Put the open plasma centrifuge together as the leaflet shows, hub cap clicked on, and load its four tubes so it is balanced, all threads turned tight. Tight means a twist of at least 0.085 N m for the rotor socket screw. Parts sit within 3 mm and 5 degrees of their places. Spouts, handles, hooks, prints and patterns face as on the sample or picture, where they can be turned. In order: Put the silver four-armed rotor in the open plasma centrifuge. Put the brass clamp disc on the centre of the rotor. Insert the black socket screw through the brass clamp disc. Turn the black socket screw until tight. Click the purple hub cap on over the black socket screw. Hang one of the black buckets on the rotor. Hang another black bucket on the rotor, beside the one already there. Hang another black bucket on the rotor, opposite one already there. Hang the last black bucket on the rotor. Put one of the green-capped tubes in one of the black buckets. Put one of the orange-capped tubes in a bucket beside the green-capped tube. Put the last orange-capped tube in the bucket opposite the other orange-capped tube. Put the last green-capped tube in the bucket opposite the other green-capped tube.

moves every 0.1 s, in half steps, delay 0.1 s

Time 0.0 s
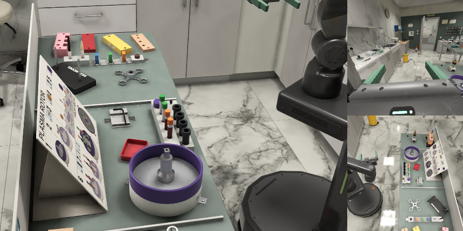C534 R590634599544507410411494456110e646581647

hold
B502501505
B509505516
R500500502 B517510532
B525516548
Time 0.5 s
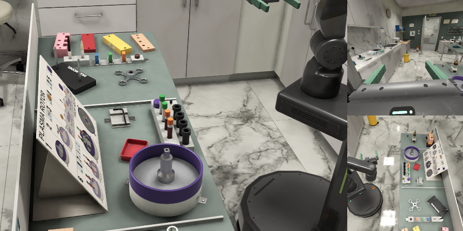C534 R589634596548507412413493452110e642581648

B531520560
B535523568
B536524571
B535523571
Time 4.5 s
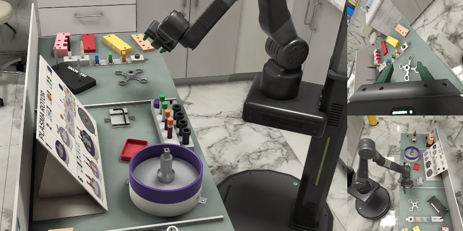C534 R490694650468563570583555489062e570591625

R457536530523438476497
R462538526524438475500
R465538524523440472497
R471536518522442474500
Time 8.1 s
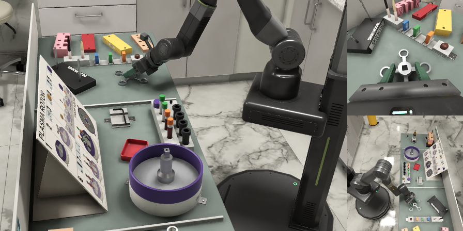C534 R468729660436565540553500585053e541607646

hold
hold
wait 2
R503476499
R503454495
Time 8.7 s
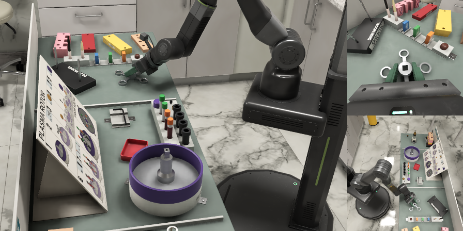C534 R468728660436565540553500585037e542606646

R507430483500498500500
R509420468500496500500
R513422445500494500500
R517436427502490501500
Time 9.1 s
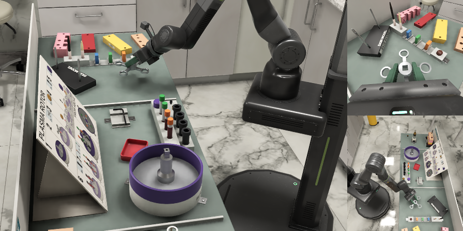C534 R470712653435565538550500586037e555597641

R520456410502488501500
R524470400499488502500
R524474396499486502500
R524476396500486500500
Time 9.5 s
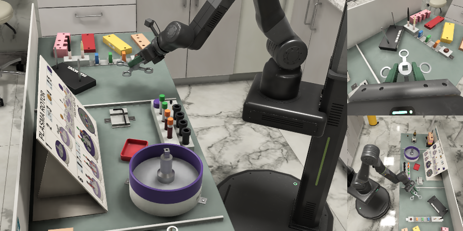C534 R474705633431565532542500591025e564593631

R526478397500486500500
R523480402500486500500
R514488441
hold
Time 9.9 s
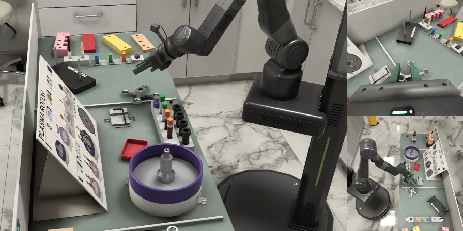C534 R478701614428565526534500594025e569592624

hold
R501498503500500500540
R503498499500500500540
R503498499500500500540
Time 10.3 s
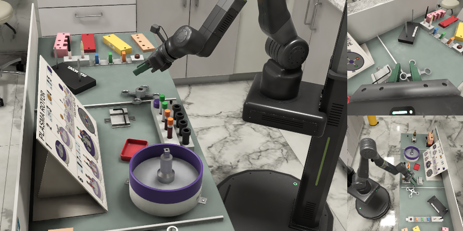C534 R478701614429565526534499594025e569592623

R502500501500500500540
R501498503500500500531
hold
hold
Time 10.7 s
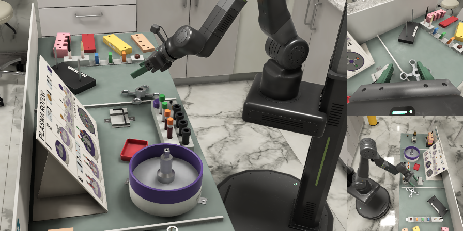C534 R478701614429565527534499594080e569592623

hold
R502500501
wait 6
R501500503
hold
hold
hold
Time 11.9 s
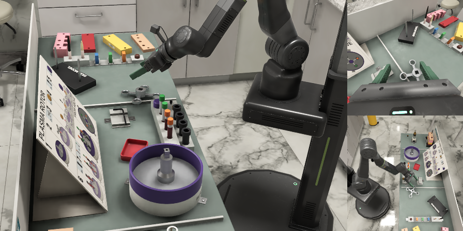C534 R478702614429565526534499594080e569592623

R506512513497506498493
R510528527495512493480
R511544537494520490500
R511552541494524487472
R511552537493522489500
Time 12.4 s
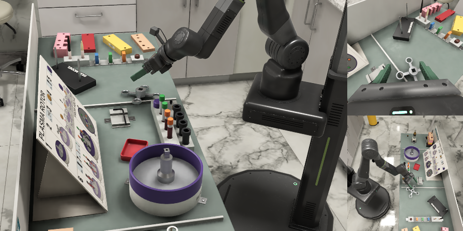C534 R480709619436570531544500590058e564594622

R509542528493516492500
R505532519
R502522508499504497500
R501512503
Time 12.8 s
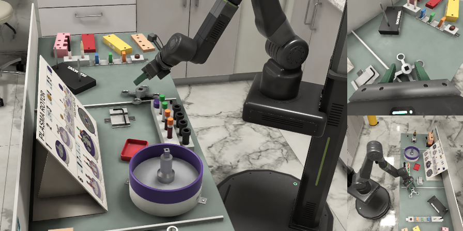C534 R481717624442574535552501585052e560597622

hold
hold
hold
R500510504496498500500
R499524506489498498500
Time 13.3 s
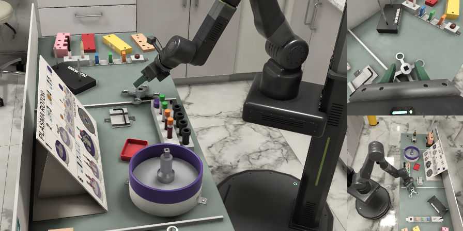C534 R480718625443574535553501585052e558598621

R496534507487500499500
R495536504488500497500
R497534505492500498500
R498526503
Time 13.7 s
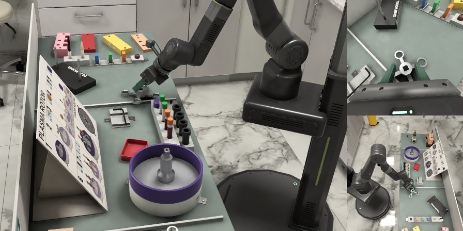C534 R479725625444578529553507585052e553600624

R499514502
R500504500
hold
R502498501500500500473
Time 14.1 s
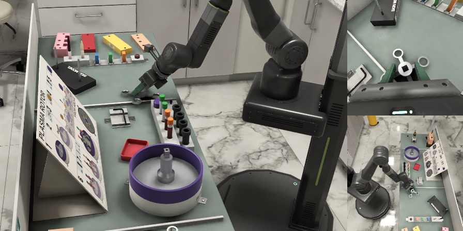C534 R479729626444578528553508585052e550602624

hold
hold
hold
hold
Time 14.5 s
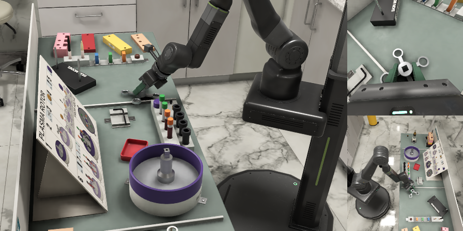C534 R479729626444578528553507585037e550602624

hold
R503476499
R503450499
R504424498
R505410491
R509408473501498503500
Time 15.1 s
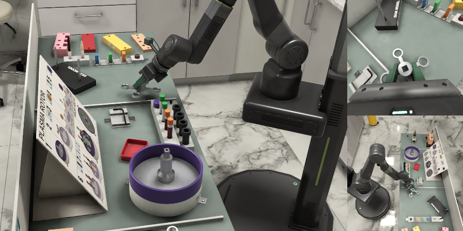C534 R479718625444579527553508585037e562595624

R511414453502496501500
R515432430502492501500
R519450409502492501500
R522466399503490502500
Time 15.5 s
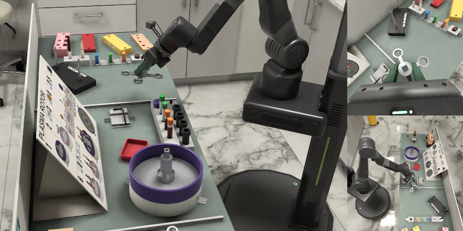C534 R481701613443578526549507587037e574590621

R523472393503490502500
R523476393502490501500
R521478392502490501500
R521478392502490501500
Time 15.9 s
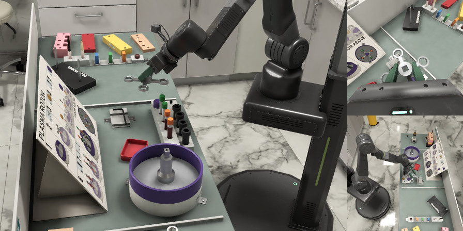C534 R485696593440577524544506590037e577591615

R523478393502490501500
R523478393502490501500
R523478393502488501500
R523478393502488501500
